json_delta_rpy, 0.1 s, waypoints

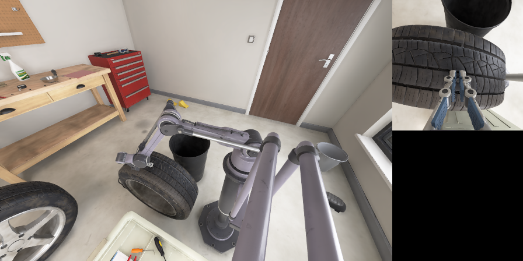R 526 77 681, -3 -51 -86, -98 -15 12, 5. Camera 36 403 1396, 33 -69 -64, -90 -43 0

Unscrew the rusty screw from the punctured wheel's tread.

{"arm": {"position": {"x": 1.1, "y": 2.8, "z": -10.0}, "rotation": {"roll": -0.7, "pitch": -0.7, "yaw": 12.2}, "grip": 0.00}}
